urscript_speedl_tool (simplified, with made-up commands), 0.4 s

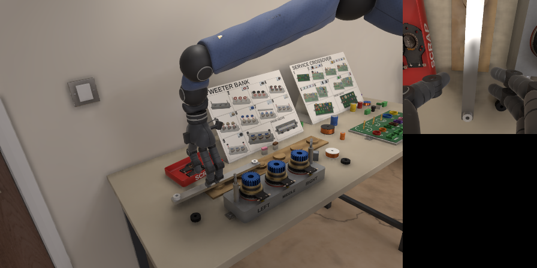R -39 448 711, 1 100 -1, 52 -1 -85, 64, tips 0 -44 177, 15 42 178, -15 42 178. Base. Camera 1382, -4 40 92, 99 11 0

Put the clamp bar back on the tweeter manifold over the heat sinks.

speedl(in_tool([0.001, -0.001, 0.004, 0.00, 0.00, 0.00]), a=5)
rq_move(148)
set_thumb([0.000, 0.000, 0.000])
set_index([0.000, 0.000, 0.000])
set_middle([0.000, 0.000, 0.000])
set_base([0.000, 0.000, 0.000])
